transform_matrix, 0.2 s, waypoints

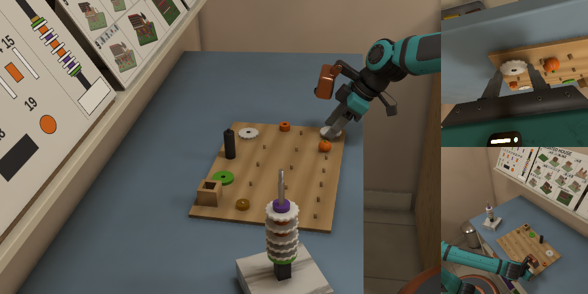R 464 -248 852, 57 3 -82, -5 100 0, 53. Camera 423 1002 1564, 22 -83 -52, -97 -22 -7
matrix: -0.820 -0.051 0.571 0.464 -0.041 0.999 0.031 -0.248 -0.572 0.002 -0.821 0.852; gripper: 0.053

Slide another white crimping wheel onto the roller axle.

matrix: -0.818 -0.050 0.573 0.470 -0.041 0.999 0.029 -0.189 -0.574 0.000 -0.819 0.918; gripper: 0.043
